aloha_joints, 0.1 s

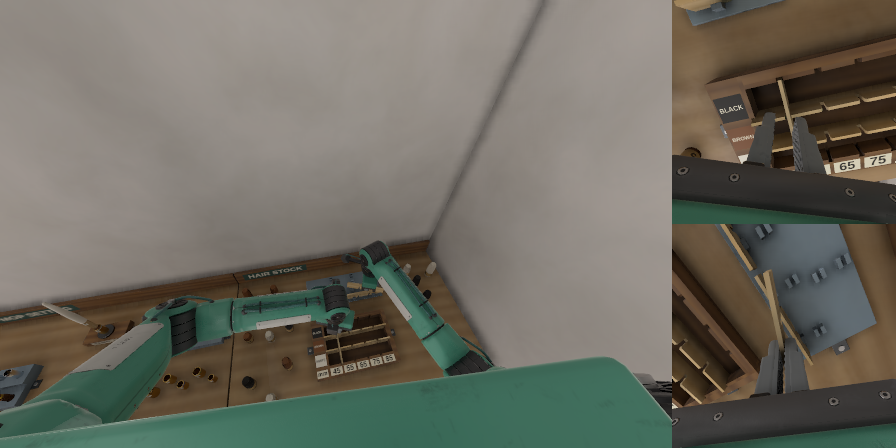R joints 14 12 -25 90 17 -97 -49, 528 -170 98, 2 1 -100, 96 -27 1, 4. L joints 44 14 -92 93 44 -81 66, 396 -37 84, 0 0 -100, -32 -95 0, 19. Torso joints 891. Base. Head -6 47. Camera 135 -10 881, 68 -8 -73, -11 -99 0
[0.763, 0.238, -1.607, 1.625, 0.759, -1.408, 1.149, 0.17, 0.249, 0.204, -0.443, 1.575, 0.291, -1.692, -0.860, 0.03, 0.891, 0.000, 0.000, 0.000, -0.111, 0.820]

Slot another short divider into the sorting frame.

[0.849, 0.238, -1.654, 1.563, 0.851, -1.341, 0.794, 0.17, 0.119, 0.154, -0.354, 1.716, 0.193, -1.746, -0.569, 0.00, 0.891, 0.000, 0.000, 0.000, -0.111, 0.820]
